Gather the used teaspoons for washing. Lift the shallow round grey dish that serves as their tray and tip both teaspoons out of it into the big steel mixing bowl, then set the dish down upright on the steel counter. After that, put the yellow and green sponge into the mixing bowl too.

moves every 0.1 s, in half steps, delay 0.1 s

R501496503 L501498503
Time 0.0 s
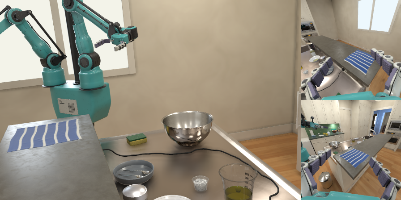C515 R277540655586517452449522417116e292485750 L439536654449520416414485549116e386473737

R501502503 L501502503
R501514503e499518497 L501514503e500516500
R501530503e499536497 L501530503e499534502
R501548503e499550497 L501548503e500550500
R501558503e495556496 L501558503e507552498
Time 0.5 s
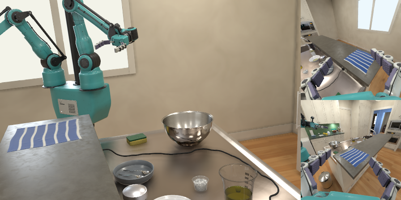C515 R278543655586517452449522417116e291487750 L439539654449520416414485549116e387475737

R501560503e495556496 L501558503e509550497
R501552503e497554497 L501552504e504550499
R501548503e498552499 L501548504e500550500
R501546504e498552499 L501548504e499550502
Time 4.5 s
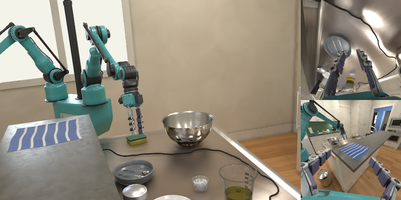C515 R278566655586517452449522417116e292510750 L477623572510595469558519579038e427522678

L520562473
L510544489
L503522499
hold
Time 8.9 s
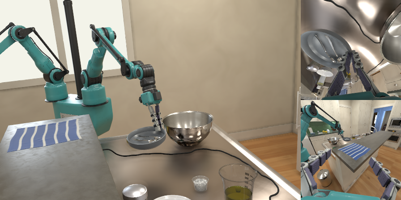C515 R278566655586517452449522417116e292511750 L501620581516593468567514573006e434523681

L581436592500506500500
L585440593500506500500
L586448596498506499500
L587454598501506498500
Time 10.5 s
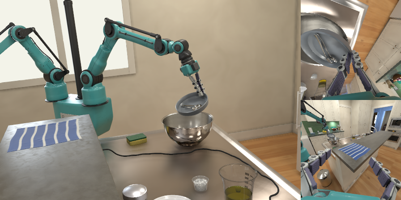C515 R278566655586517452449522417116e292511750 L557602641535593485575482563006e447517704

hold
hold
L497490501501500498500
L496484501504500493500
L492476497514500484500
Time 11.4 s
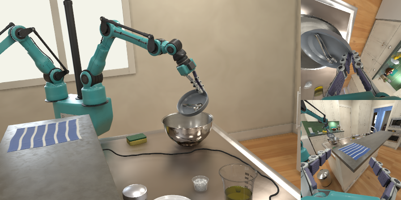C515 R278566655586517452449522417116e291511750 L555597639550587498570461559006e442515702

L478466476528498465500
L477468473528500465500
L474472470528500467500
L470476469530500468500
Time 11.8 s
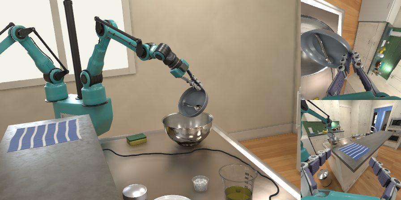C515 R278566655586517452449522417116e292511750 L552592634568572513559436550006e437514698

L468482468530498466500
L466488470530498466500
L464492469528500465500
L463498471528500465500
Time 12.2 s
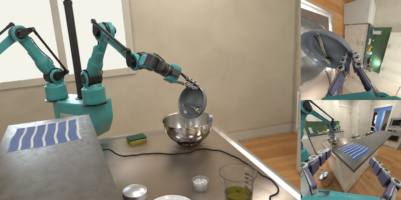C515 R278566655586517452449522417116e292511750 L546590628581553525543417536006e435517690

L461502470528500465500
L461508472530500466500
L459512470530500466500
L461514470530500466500
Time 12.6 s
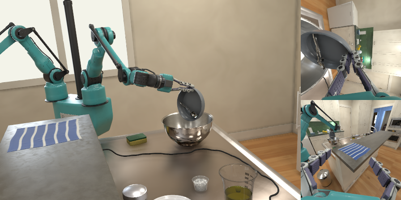C515 R278566655586517452449522417116e292511750 L540591622590529532523405520006e434523681

L461514470528500465500
L463512473525500468500
L462510475522500471500
L464510475521500473500
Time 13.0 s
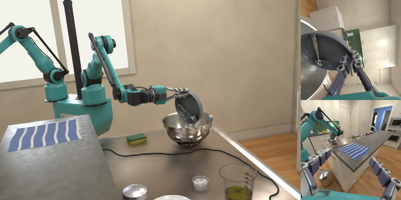C515 R278566655586517452449522417116e292511750 L533594616594504535503400503005e434534670

L466510476523498474500
L466512474523500474500
L466514474521500473500
L466518476521500473500
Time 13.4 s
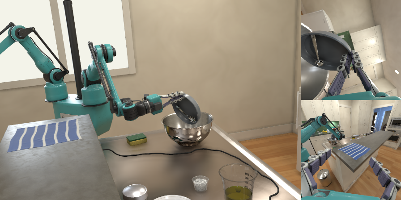C515 R278566655586517452449522417116e292511750 L527597611593484535487401488005e434544663

L469516479521500475500
L476514484517500480500
L484508491511500487500
L491502497
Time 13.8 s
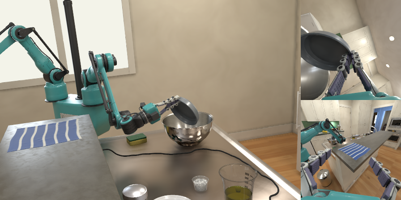C515 R278566655586517452449522417116e292511750 L522601607589468532474406477005e434555657

L496496501503500497500
L499494502501500496500
hold
hold
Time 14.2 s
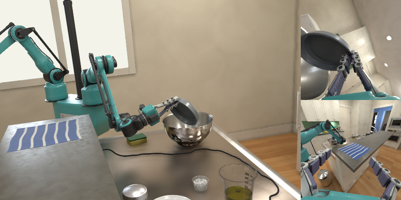C515 R278566655586517452449522417116e292510750 L521601606588465531472407476005e434558656

L495484496500500500500
L491470489496500505500
L489444477486500516500
L487426468475500530500
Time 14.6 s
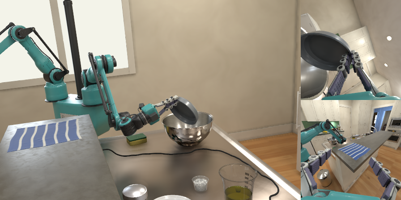C515 R278566655586517452449522417116e292511750 L520598604589469532475405479005e432555657

L487418462465500541500
L486422460462500546500
L485436457459502548500
L484452453459502548500
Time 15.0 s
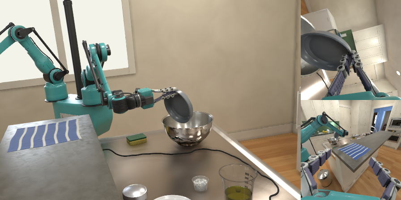C515 R278566655586517452449522417116e292511750 L518586597593499536499400498005e427542661

L483470450458502549500
L480486447458500549500
L478500446456500549500
L478512444456500549500
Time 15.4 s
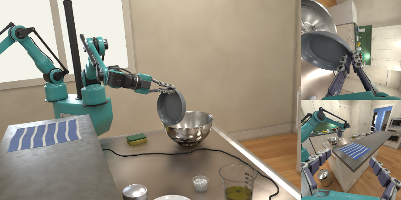C515 R278566655586517452449522417116e292511750 L515582588588536532530408524005e424534666

L478524444456502551500
L478534444456502551500
L478548444456502551500
L478560444456500551500
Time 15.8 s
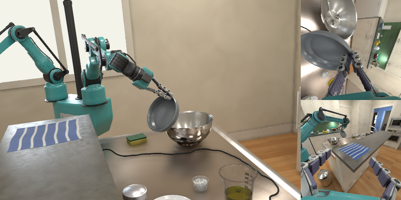C515 R278566655586517452449522417116e292510750 L511587577571568517555431546005e426534666

L480578447456500551500
L482594454456500551500
L486610466456500551500
L492620479456500551500
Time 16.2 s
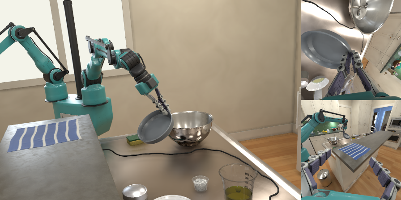C515 R278566655586517452449522417116e292511750 L507602568546588497572464560006e431537666

L499626491458500549500
L501628496460500546500
L503628499467502537500
L500628500475502530500
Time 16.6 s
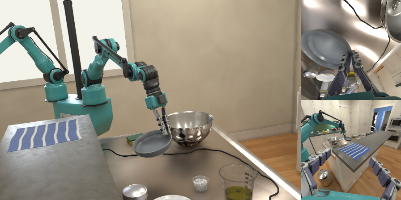C515 R278566655586517452449522417116e292511750 L506624565520594474576502564005e438538670

L498620499485500518500
L497606501
L497578503
L498552506
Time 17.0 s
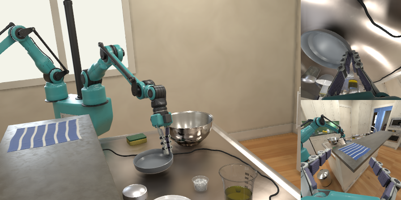C515 R278566655586517452449522417116e292511750 L506646564510593466576515564006e445546668

L499526504
L501512504
hold
hold
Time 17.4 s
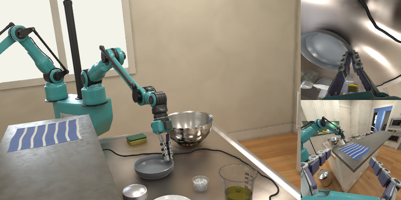C515 R278566655586517452449522417116e292511750 L506652564509593465576516564005e446550666

hold
L499496502499500502529
hold
hold
hold
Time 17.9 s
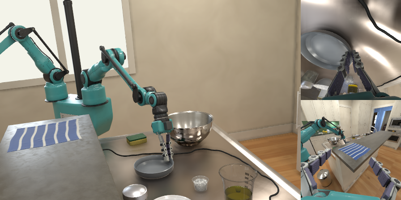C515 R278566655586517452449522417116e292511750 L506652564509593465576516563015e446551666

hold
hold
L499494504
L499482504
L499464504
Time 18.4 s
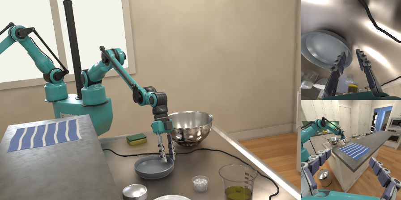C515 R278566655586517452449522417116e292511750 L506652564509593465576517563035e446551666

L494434511
L488412523498496499500
L472414552500482500500
L457432579501466503511
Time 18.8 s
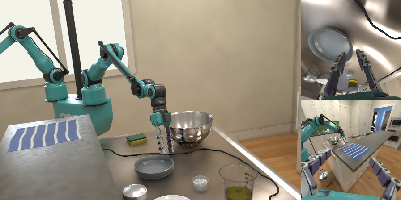C515 R278566655586517452449522417116e292511750 L505641566509593465575517564035e444544669

L444462599500450506500
L441484607502440507530
L438496610502434507500
L438500610504432508531
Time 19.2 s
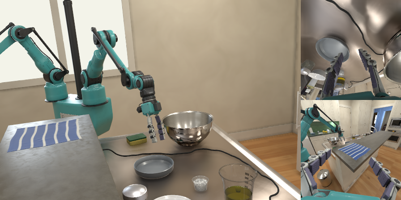C515 R278566655586517452449522417116e292511750 L496635583516594469551518584063e437527678

L438500612503432509500
L438500612503432509517
L438500612503432509500
L438500612504434508500
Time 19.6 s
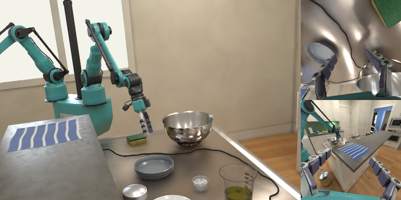C515 R278566655586517452449522417116e292511750 L485635602523595478512519597093e429517686

L438500612504434508500
L438500612504438508500
L441500607502452507500
L447500596501468504500
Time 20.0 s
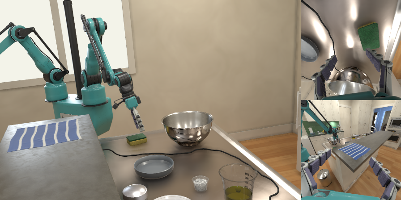C515 R278566655586517452449522417116e292511750 L473636624525596490470518594093e421509696

L458500575501484503500
L470498551
L485498527
hold
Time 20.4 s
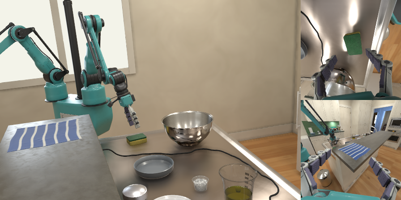C515 R278566655586517452449522417116e292511750 L467636634525597491464517592093e418506701

hold
hold
hold
L501508504
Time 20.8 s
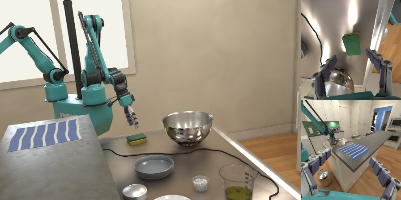C515 R278566655586517452449522417116e292511750 L467636635524597492464517592093e417506701

L501526504
L505554504
L506574502500502500500
L508572503
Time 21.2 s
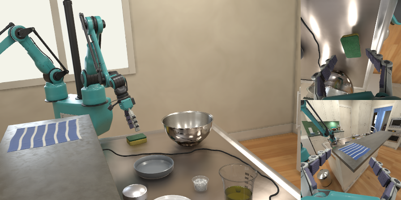C515 R278566655586517452449522417116e292511750 L467643635525597492464517592093e420508698

L506558502
L503534503
L501518503
hold
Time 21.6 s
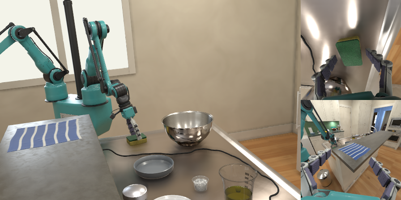C515 R278566655586517452449522417116e292511750 L468653635524597492465517592093e425514688

hold
hold
L499496502500500500460
L499496502500500500460
L499496502500500500460
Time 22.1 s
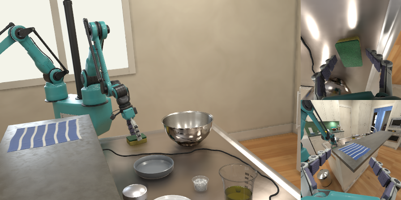C515 R278566655586517452449522417116e292511750 L468653635524597492465517592093e426515687

L499496504500500500466
hold
L501498504500500500495
hold
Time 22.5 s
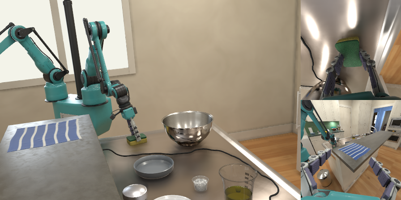C515 R278566655586517452449522417116e292511750 L468653635524597492465517592049e426515688

hold
L499498502
hold
L499498502500500500496
L499498502500500500509
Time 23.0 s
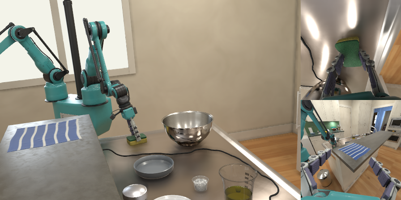C515 R278566655586517452449522417116e292511750 L468653635524597492465517592045e426515687

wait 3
L501498503
hold
hold
L499484502
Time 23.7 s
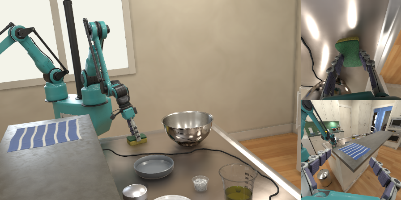C515 R278566655586517452449522417116e292511750 L468653635524597492465517592048e426515687

L501466503
L504434501
L512406502
L526386498
